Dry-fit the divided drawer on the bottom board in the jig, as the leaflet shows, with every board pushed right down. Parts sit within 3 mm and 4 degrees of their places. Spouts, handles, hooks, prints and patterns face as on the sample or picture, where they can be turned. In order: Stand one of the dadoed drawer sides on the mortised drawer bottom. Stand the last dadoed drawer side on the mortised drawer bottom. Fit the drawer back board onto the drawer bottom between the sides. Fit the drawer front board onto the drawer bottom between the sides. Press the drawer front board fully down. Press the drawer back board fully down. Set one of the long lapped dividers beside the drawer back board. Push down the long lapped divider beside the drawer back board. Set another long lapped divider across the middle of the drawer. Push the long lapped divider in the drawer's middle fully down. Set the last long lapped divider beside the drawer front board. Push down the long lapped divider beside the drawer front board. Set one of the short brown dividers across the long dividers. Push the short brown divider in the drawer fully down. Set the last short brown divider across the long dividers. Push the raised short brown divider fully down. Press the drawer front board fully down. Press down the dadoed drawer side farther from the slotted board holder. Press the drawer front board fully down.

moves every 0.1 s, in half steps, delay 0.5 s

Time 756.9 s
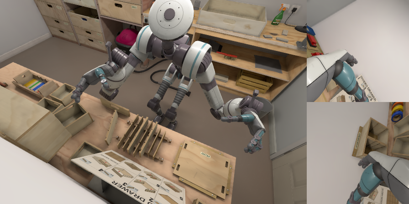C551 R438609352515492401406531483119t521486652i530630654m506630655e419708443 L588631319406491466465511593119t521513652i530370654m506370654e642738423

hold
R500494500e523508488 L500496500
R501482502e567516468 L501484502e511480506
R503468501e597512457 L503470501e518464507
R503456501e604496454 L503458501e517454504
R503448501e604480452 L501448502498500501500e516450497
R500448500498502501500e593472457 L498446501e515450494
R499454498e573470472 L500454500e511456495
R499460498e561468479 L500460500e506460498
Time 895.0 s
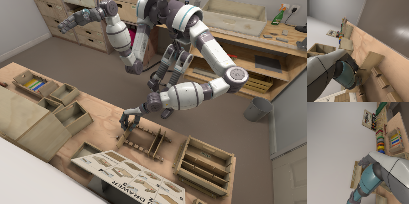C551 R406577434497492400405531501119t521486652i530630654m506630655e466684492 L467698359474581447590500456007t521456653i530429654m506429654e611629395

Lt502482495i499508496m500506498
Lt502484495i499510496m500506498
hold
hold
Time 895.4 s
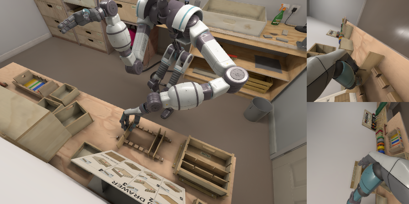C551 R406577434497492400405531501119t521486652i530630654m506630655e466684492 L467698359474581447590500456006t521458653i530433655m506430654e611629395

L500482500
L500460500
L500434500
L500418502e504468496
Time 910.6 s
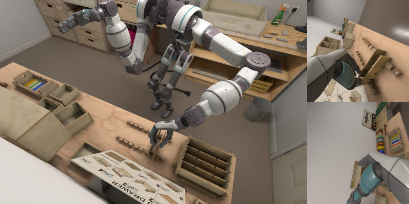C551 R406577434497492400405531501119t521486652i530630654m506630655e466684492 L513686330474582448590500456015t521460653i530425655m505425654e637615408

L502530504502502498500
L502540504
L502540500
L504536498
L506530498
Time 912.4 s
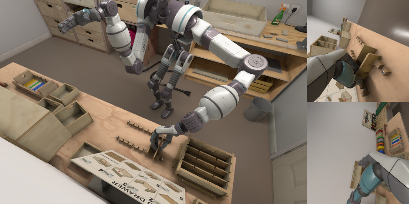C551 R406577434497492400405531501119t521486652i530630654m506630655e466684492 L514698330474582449590500456005t521455654i530429655m506430654e635618407

Li500512495m501507497
Li500512496
Lt502483494
hold
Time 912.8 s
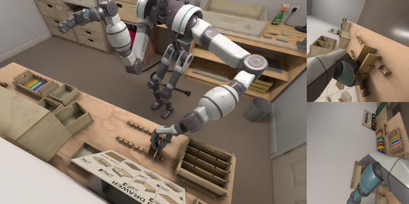C551 R406577434497492400405531501119t521486652i530630654m506630655e466684492 L513698330475582449590500456002t521453654i530431655m506431655e635618407

L500496500
L500482500
L500464500
L500442500
L500422500
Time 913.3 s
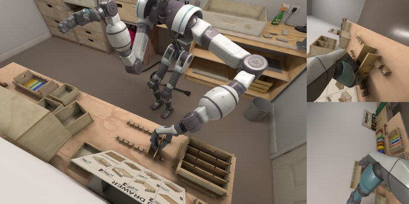C551 R406577434497492400405531501119t521486652i530630654m506630655e466684492 L513698330475582449590500456000t522452653i530431655m506432654e635618407

L502410498
L510410495
L537432480
L566460467500502500500
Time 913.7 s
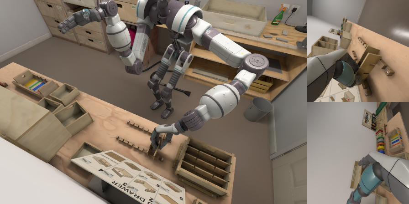C551 R406577434497492400405531501119t521486652i530630654m506630655e466684492 L513693330475582449590500456000t522452653i530431655m506432654e635617407

L582482460
L588496457500502500500
L588502457500504500500
L587500454
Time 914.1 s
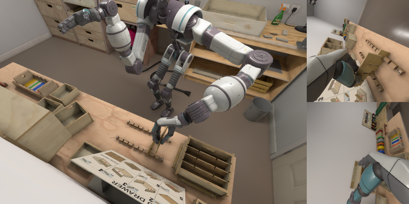C551 R406577434497492400405531501119t521486652i530630654m506630655e466684492 L514676329475582449590500456000t522452653i530431655m506432654e638613409

L586500456500502498500
L588500457
L582504460500502498500
L568510466
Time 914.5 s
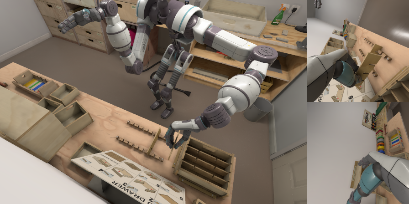C551 R406577434497492400405531501119t521486652i530630654m506630655e466684492 L533671320474582449589500454000t522452653i530431655m506432654e644608413

L543520478
L521528489
L504520498
L500506500
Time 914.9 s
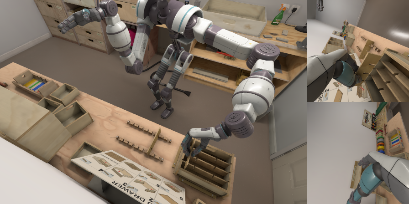C551 R406577434497492400405531501119t521486652i530630654m506630655e466684492 L552670311473582450588500452000t522452653i530431655m506432654e646606415

hold
hold
hold
hold
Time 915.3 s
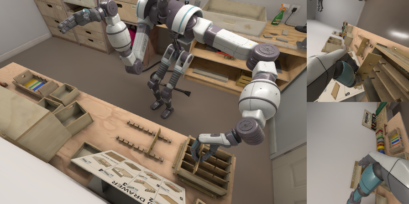C551 R406577434497492400405531501119t521486652i530630654m506630655e466684492 L561675307473582450588500452000t522452653i530431655m506432654e646607415

hold
L504506506502498502500
L507512510
hold
L502504502
hold
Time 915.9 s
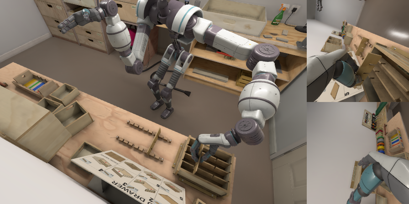C551 R406577434497492400405531501119t521486652i530630654m506630655e466684492 L561675307473582450588499452000t522452653i530431655m506432654e646607415

hold
hold
hold
hold
